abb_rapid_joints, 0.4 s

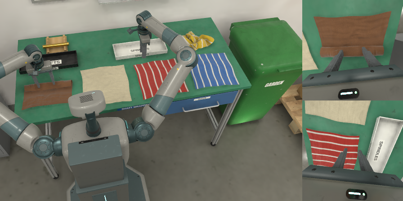R joints 141 44 -126 87 -56 95 -57, 588 -357 990, 0 0 -100, 100 1 0, 43. L joints 124 47 -100 113 -66 93 -112, 523 242 912, 5 -1 -100, -8 100 -1, 75. Torso joints 444. Base. Camera -653 -50 2195, 58 -18 -80, -23 -97 5
T_ROB_R: MoveAbsJ [141.2,43.8,-126.2,87.3,-56.2,95.1,-56.9], vmax, fine, tool0;
T_ROB_R: g_MoveTo 42.5;
T_ROB_L: MoveAbsJ [123.7,47.3,-100.4,112.5,-66.1,93.3,-111.5], vmax, fine, tool0;
T_ROB_L: g_MoveTo 74.6;
Set_torso [443.6];
Set_base [0.0,0.0,0.0];

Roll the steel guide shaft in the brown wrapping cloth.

T_ROB_L: MoveAbsJ [125.8,47.4,-102.7,113.6,-71.8,88.7,-94.1], vmax, fine, tool0;
T_ROB_L: g_MoveTo 59.0;
